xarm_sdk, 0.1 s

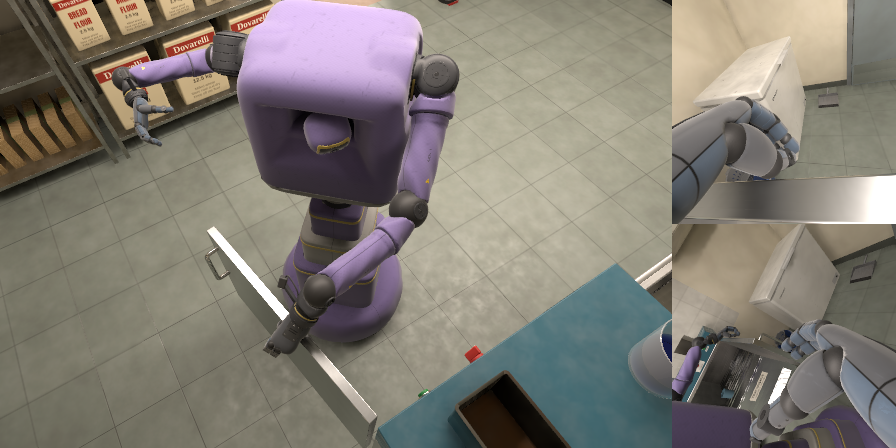R 130 -484 1137, 12 99 -11, 89 -15 -43, 83, tips 17 -11 104, 26 92 107, 7 92 107. L 629 -4 1016, -7 -34 -94, -97 22 -1, 0, tips 17 -36 105, 26 -44 106, 7 -44 106. Camera 933 243 2065, -52 -15 -84, -23 97 -3
right.set_servo_cartesian([130.0, -484.1, 1137.1, -103.9, -63.8, 5.6])
right.set_gripper_position(850)
right.move_thumb(16.7, -10.9, 104.2)
right.move_index(26.3, 91.8, 106.6)
right.move_middle(7.2, 91.8, 106.6)
left.set_servo_cartesian([629.3, -3.6, 1015.7, -179.3, -20.0, -103.2])
left.set_gripper_position(0)
left.move_thumb(16.8, -36.4, 104.7)
left.move_index(26.3, -44.2, 106.4)
left.move_middle(7.2, -44.2, 106.4)

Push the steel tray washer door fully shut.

right.set_servo_cartesian([129.8, -484.4, 1137.0, -104.0, -63.8, 5.7])
right.move_thumb(16.7, -10.8, 104.2)
right.move_index(26.3, 91.7, 106.6)
right.move_middle(7.2, 91.7, 106.6)
left.set_servo_cartesian([608.0, 5.5, 1014.5, -179.4, -19.9, -100.3])
left.move_thumb(16.8, -38.6, 103.9)
left.move_index(26.3, -42.4, 105.3)
left.move_middle(7.2, -44.1, 106.5)
